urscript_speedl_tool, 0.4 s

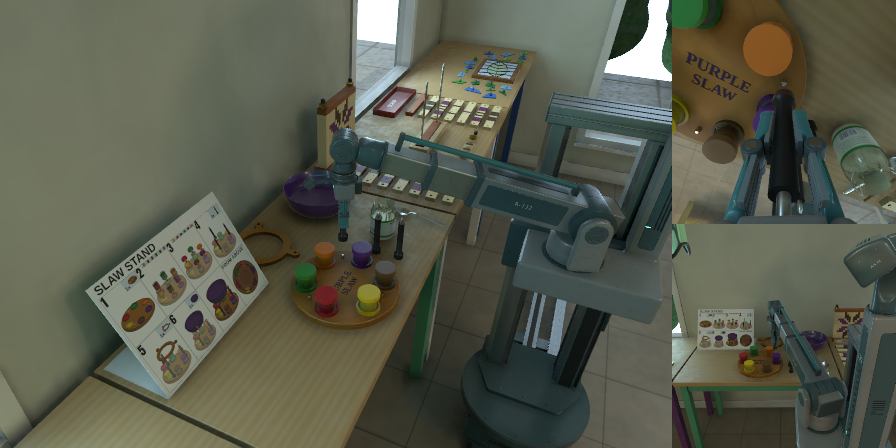R 23 813 1172, 0 100 0, -9 0 100, 17. Base. Camera 971, 0 58 82, 100 0 0

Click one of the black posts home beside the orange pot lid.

speedl(in_tool([0.000, 0.001, 0.092, 0.00, 0.00, 0.00]), a=5)
rq_move(234)
set_base([0.000, 0.000, 0.000])
